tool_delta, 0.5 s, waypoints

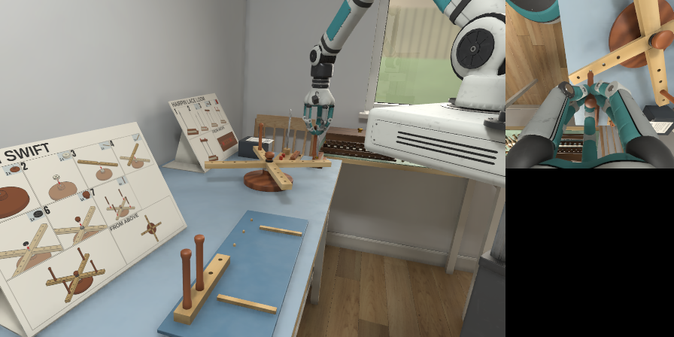R 237 232 1194, 1 100 0, -30 1 95, 9, tips 0 -12 146, 13 -4 146, 8 11 146, -7 10 146, -10 -3 147. Camera 428, 1 31 95, 100 -4 0

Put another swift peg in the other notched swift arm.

R500500507500501500491t500505497i492502496m496493496r503497498l510501495
